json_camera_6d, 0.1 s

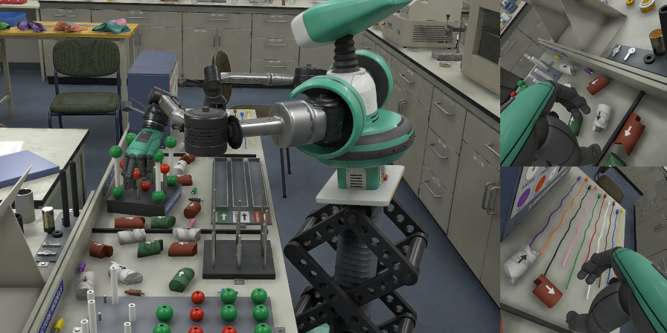R -142 -150 2216, -2 94 35, 3 -35 94, 47, tips 15 16 124, 24 78 125, 6 79 125, -10 41 66, -21 39 59. L -291 37 1616, -3 93 36, 39 -32 86, 44, tips 15 -17 124, 24 -76 125, 6 -77 125, -10 -41 66, -21 -39 60. Base. Camera 1562, 3 -93 -36
{"right": {"position": [-0.142, -0.150, 2.216], "rotation": [-0.999, -0.033, 0.021, 0.031, -0.350, 0.936], "gripper": 0.047, "thumb": [0.015, 0.016, 0.124], "index": [0.024, 0.078, 0.125], "middle": [0.006, 0.079, 0.125], "ring": [-0.010, 0.041, 0.066], "little": [-0.021, 0.039, 0.059]}, "left": {"position": [-0.291, 0.037, 1.616], "rotation": [-0.920, -0.168, 0.355, 0.391, -0.320, 0.863], "gripper": 0.044, "thumb": [0.015, -0.017, 0.124], "index": [0.024, -0.076, 0.125], "middle": [0.006, -0.077, 0.125], "ring": [-0.010, -0.041, 0.066], "little": [-0.021, -0.039, 0.060]}, "base": [0.000, 0.000, 0.000]}

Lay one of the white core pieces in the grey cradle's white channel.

{"right": {"position": [-0.160, -0.117, 2.238], "rotation": [-0.977, -0.104, 0.188, 0.213, -0.341, 0.915], "gripper": 0.051, "thumb": [0.015, 0.014, 0.124], "index": [0.024, 0.080, 0.125], "middle": [0.006, 0.080, 0.126], "ring": [-0.010, 0.041, 0.066], "little": [-0.021, 0.039, 0.059]}, "left": {"position": [-0.296, 0.076, 1.603], "rotation": [-0.997, -0.051, 0.065, 0.079, -0.352, 0.933], "gripper": 0.046, "thumb": [0.015, -0.016, 0.124], "index": [0.024, -0.077, 0.125], "middle": [0.007, -0.077, 0.125], "ring": [-0.010, -0.041, 0.067], "little": [-0.021, -0.039, 0.060]}, "base": [0.000, 0.000, 0.000]}
